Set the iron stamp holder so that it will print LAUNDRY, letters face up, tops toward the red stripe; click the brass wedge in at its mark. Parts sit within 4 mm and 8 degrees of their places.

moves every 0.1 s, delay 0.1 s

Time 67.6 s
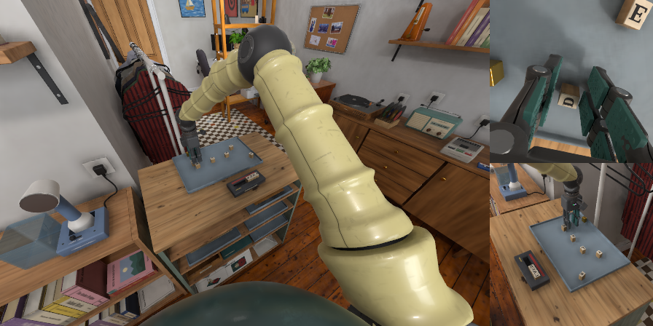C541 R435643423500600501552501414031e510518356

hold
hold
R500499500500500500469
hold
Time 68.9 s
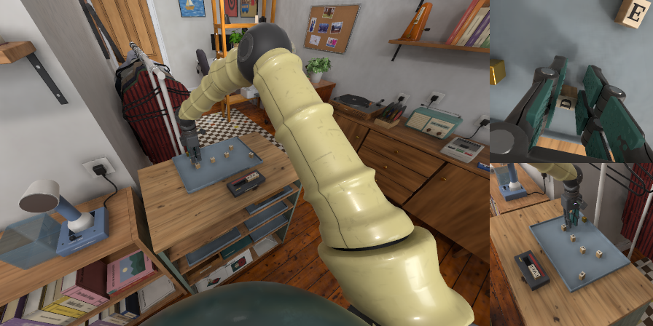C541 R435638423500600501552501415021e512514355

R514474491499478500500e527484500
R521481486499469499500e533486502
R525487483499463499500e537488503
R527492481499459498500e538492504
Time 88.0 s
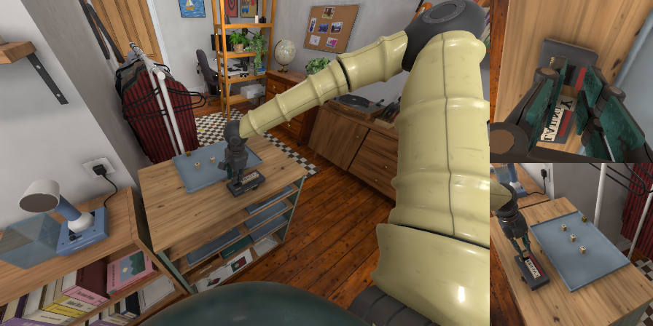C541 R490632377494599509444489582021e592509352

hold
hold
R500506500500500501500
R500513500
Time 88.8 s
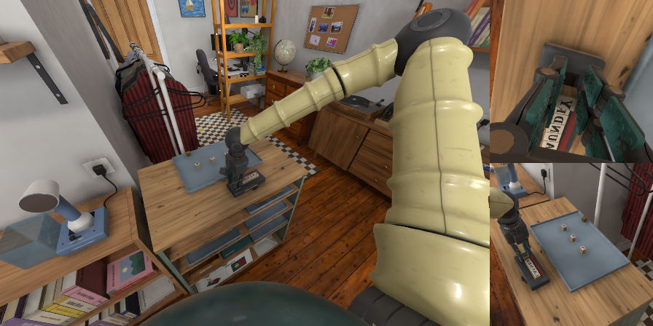C541 R490639377493599508444489582021e591512354

R501503501497500498500
R500504503494500496500
R500505503494500496500
R500504502496500497500
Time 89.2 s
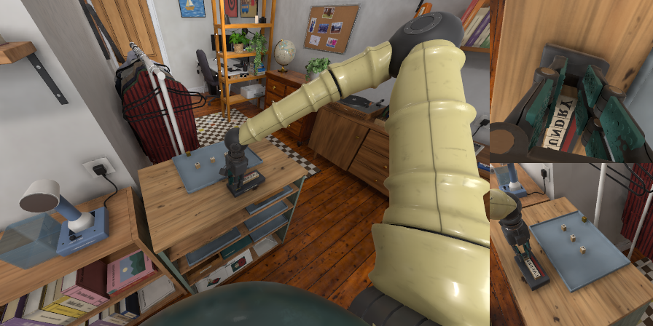C541 R490640377497600503443496582021e589514356

R500502501498500498500
R500502500
hold
R500501500
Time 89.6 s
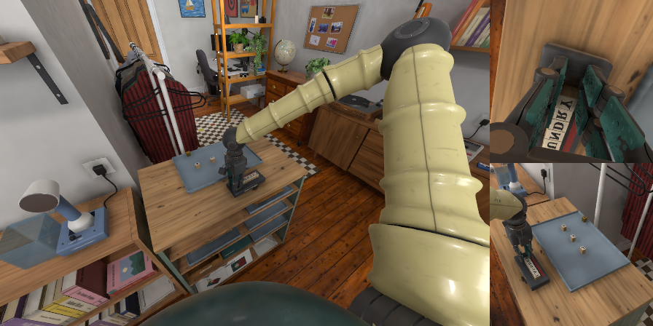C541 R490641378499600500443499582021e587515357

hold
hold
R500501500500500500517
hold
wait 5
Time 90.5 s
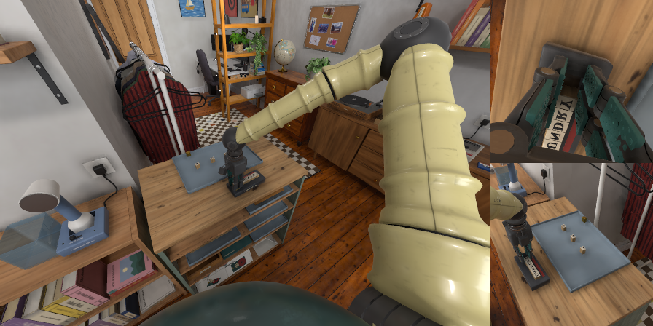C541 R490641378499600500443499582027e587515357

hold
R499495499e504501500
R499487499
R494478505500503500500
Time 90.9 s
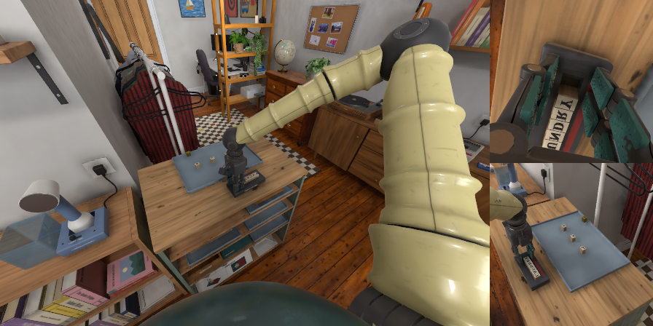C541 R490640378499600500443499582038e589515357

R483472515500507500500
R470474526500512500500e476493503
R459483535500518500500e462498509
R453493541500523500500e451503513
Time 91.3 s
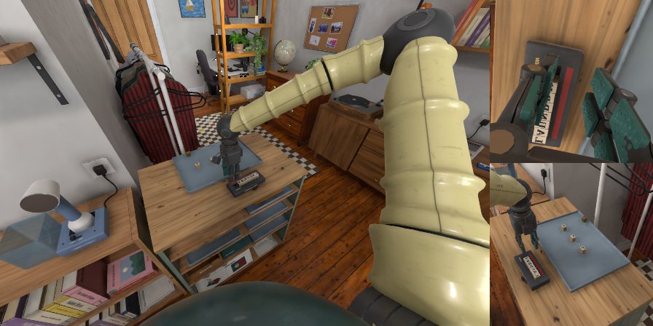C540 R481630386499600500455499589038e579512358

R451497542500525500500e446506513
R451499542500525500500e445508512
R452500542501525500500e445511510
R452501542501525500500e445514509
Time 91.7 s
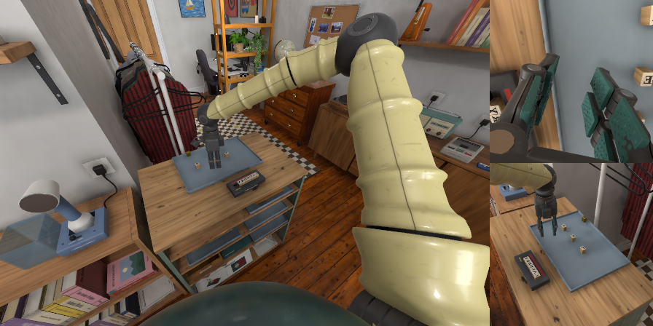C541 R463629402500600500486500599038e561514362

R452501542501526500500e444517507
R452500543501526500500e444520505
R452501543501525500500e443526504
R452503543501525500500e443531502
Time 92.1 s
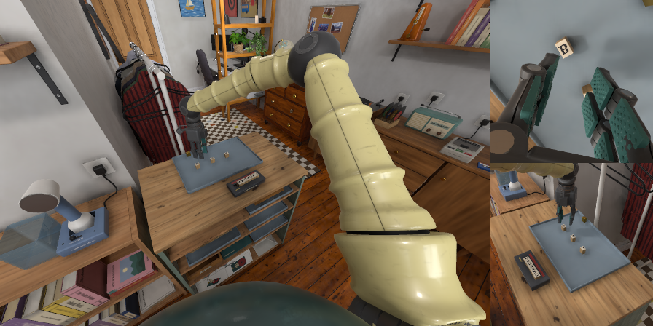C541 R440628422501600500528500596038e531525366

R454506541501526500500
R459510536501524500500
R467515529502521501500
R478518520502515501500
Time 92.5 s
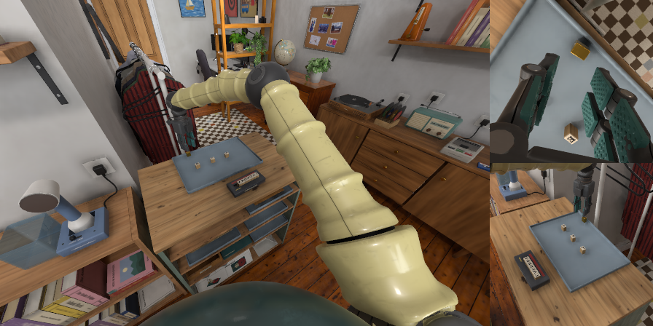C541 R423631437501600499557501582038e512537365

R490517511502509500500
R497513505501505500500
hold
hold
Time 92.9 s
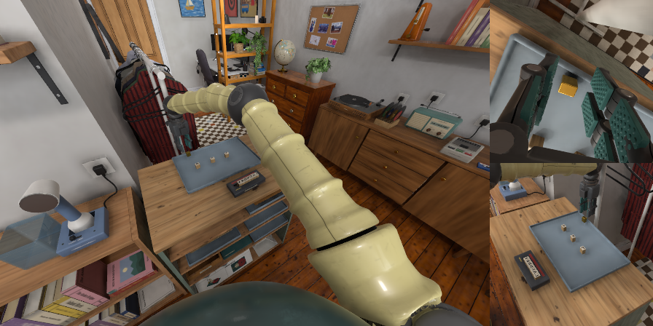C541 R417638443500600499570500572038e502548365

R500500500501500500500
hold
R500504500500502500500
R501510501500506500500
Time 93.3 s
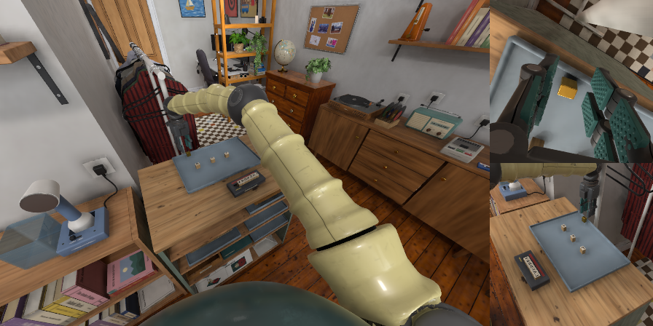C541 R417638443500600500570500571038e502548365

R501514501501506500500
R500512501501504500500
R500508500
hold
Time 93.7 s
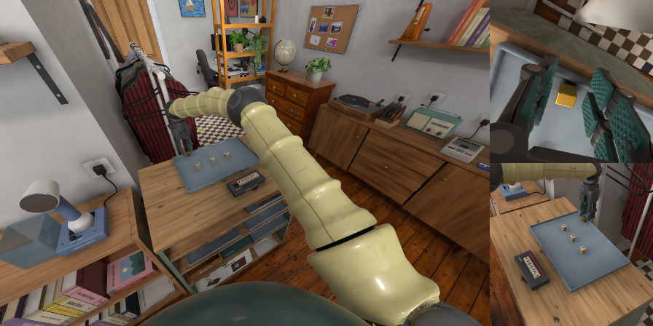C541 R417643443500600501575499566038e502550365

hold
R500499500500500500462
hold
hold
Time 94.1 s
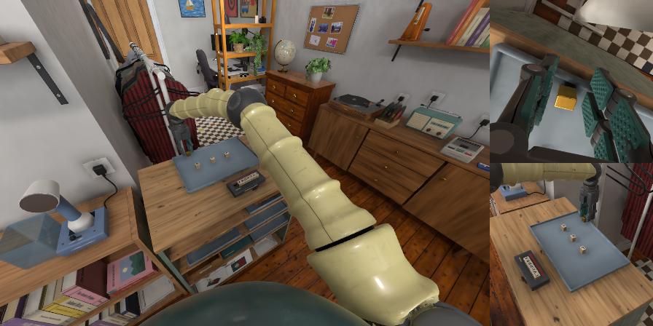C541 R417643443500600501575499566024e501550365

hold
hold
hold
R500492499
R501481498500499500500e506491501
